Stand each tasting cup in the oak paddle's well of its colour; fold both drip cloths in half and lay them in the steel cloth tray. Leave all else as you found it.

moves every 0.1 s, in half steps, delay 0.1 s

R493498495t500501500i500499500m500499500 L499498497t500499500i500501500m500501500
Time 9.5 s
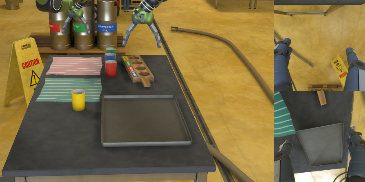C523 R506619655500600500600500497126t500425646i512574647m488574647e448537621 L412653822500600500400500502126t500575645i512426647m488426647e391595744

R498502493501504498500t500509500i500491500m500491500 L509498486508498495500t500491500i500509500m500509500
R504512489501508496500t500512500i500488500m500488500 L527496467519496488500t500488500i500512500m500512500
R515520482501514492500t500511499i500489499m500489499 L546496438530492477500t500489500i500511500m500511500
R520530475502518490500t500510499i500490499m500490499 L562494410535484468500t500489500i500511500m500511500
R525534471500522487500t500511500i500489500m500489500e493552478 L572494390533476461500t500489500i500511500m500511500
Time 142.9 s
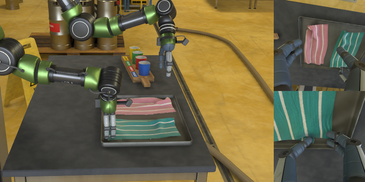C523 R476675564500600499518499402045t500468646i512531647m488530647e394601552 L530636623499600501511501401084t500551646i512450647m488450647e444601649

R496474499t500496499i500504499
R494462500
R493448502
R492436505t500501500
R494420511
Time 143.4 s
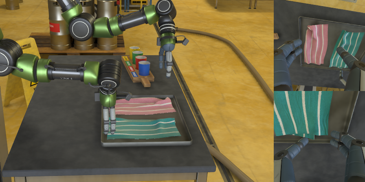C523 R475666564500600499518499402053t500464645i512535646m488534647e392603552 L530636623499600501511501401084t500551646i512450647m488450647e444601649

R495408515
R495404519
R495410519
R496424518
R497442514
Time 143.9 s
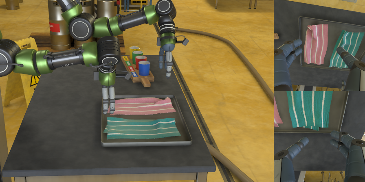C523 R475648568501600499518499402052t500465645i512535646m488534647e392603554 L530636623499600501511501401084t500551646i512450647m488450647e444601649

R497464509
R496482505500500500500
hold
hold
hold
R497514508501506492500t500498500i500501500m500502500
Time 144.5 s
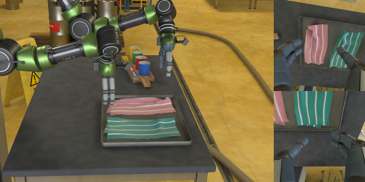C523 R475643569500600499518499402052t500465645i512535646m488534647e392602554 L530636623499600501511501401084t500551646i512450647m488450647e444601649

R498530516499512485500
R497548526498518476500
R498558529498520470500
R497564531499522468500
R497566526499522468500
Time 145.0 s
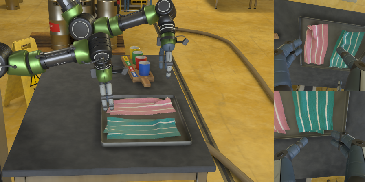C523 R475653574516599497506496400055t500463645i512536646m488535647e381608556 L530636623499600501511501401084t500551646i512450647m488450647e444601649

R496568522499522468500
R496568518499522468500
R495564513499516474500
R497558509500512481500
R498548506500506489500
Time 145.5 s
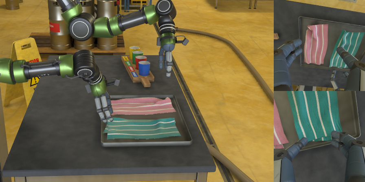C523 R476667578535594493491495401055t500463645i512536646m488535647e368612557 L530636623499600501511501401084t500551646i512450647m488450647e444601649

R497540501
R497530501
R498524499
R498516499
R498512499
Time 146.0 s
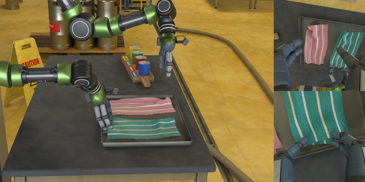C523 R476674578536593492490495401055t500463645i512536646m488535647e368612557 L530636623499600501511501401084t500551646i512450647m488450647e445601649

hold
hold
hold
R497502503t500491500i500509500m500510500
R496504505t500480500i500517501m500521500
R495504507t500475499i500518501m500526499
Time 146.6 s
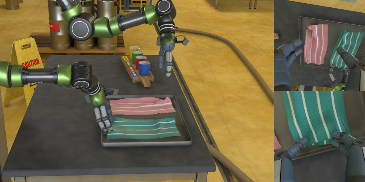C523 R476675579537593492490496401064t500459645i512540646m488540647e368612557 L530636623499600501511501401084t500551646i512450647m488450647e445601649

R495504507502498501500t500477498i500512500m500523498
R497504508t500485498m500506499
R497502508
R497500508t500499500m500497500
R495500507t500503501m500496501
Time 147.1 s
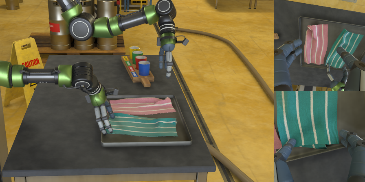C523 R476675580537593493491496401108t500432644i512555647m488561646e368612557 L530636623499600501511501401084t500551646i512450647m488450647e445601649

R497500508t500505501m500495501
R497500508t500506501m500495501
R497500508500498500500t500507501m500495501
R497500508t500507501m500495500
R497500508t500506501m500495500
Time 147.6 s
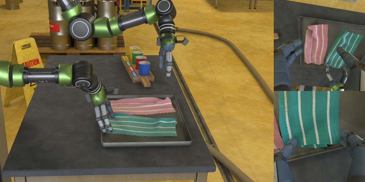C523 R476675582537593493491496400100t500439645i512555647m488557646e369612558 L530636623499600501511501401084t500551646i512450647m488450647e444601649

R497500508i500499500m500497500
Rt500506501i500495500m500496501
Rt500507501i500494500m500495501
R498502499t500505500
R498502499m500497500
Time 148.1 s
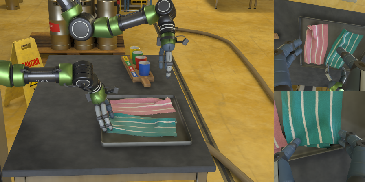C523 R476675583537593494491497400088t500447646i512551647m488553647e369612558 L530636623499600501511501401084t500551646i512450647m488450647e445601649

Rm500497500
Ri500499500
R501502498503500499500t500507500i500495500m500492500
R505502493t500516500i500488500m500486500
R509502488t500525498i500481499m500478500
R514502486500500500500t500524496i500480498m500476499
R516502486t500522494i500480496m500475497
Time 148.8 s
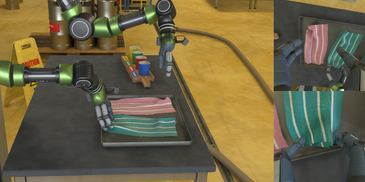C523 R477675582537593494491497400054t500467645i512535646m488542646e370611558 L530636623499600501511501401084t500551646i512450647m488450647e445601649

R516502486t500518495i500481496m500476496
R510498489t500514497i500484497m500481497
R507490492
R502482494t500501502i500496501m500495501
R499472496t500495504i500502503m500502503
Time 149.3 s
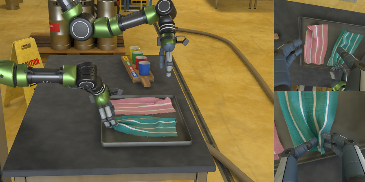C523 R480674580537593494491497400004t500490639i512511642m488513642e372611558 L530636623499600501511501401084t500551646i512450647m488450647e444601649

R498466495t500492505i500505503m500505503
R499460496i500503502m500503502
R498462495t500497502
R498464493t500493501i500507501m500506501
R495470492t500490501i500511501m500510501
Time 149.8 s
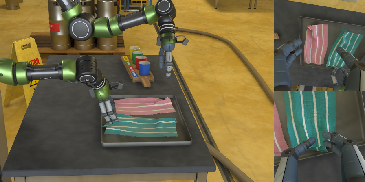C523 R480667579537593494492497400016t500482645i512515646m488516646e372611557 L530636623499600501511501401084t500551646i512450647m488450647e444601649

R496478494
R495488496
hold
hold
R492484497t500498500i500502500m500502500
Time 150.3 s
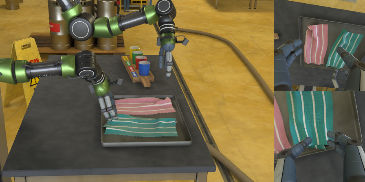C523 R480664578537593494491497400036t500473645i512526646m488526647e371611557 L530636623499600501511501401084t500551646i512450647m488450647e444601649

R487468495t500490500i500510500m500510500
R481450493t500485500i500515500m500515500
R479438493t500488500i500512500
R478432490
R478428490
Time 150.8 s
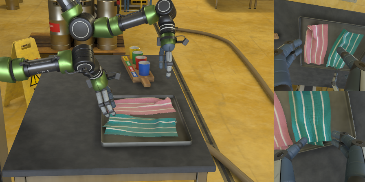C523 R477656577537593494491497400063t500459646i512539647m488539647e369612557 L530636623499600501511501401084t500551646i512450647m488450647e444601649

R478432490
R477438492
R481448493
R485458495
R489474496
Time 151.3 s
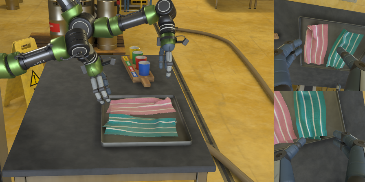C523 R473643576537593494492497400065t500458645i512540647m488541647e367612556 L530636623499600501511501401084t500551646i512450647m488450647e445601649

R494486498
hold
hold
hold
hold
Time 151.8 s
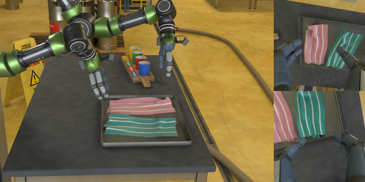C523 R473640575537593494491497400065t500458645i512540647m488541647e367612556 L530636623499600501511501401084t500551646i512450647m488450647e445601649

hold
hold
hold
hold
hold
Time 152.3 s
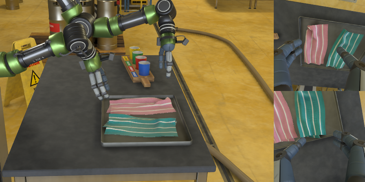C523 R473640575537593494491497400065t500458645i512540647m488541647e367612556 L530636623499600501511501401084t500551646i512450647m488450647e444601649

done
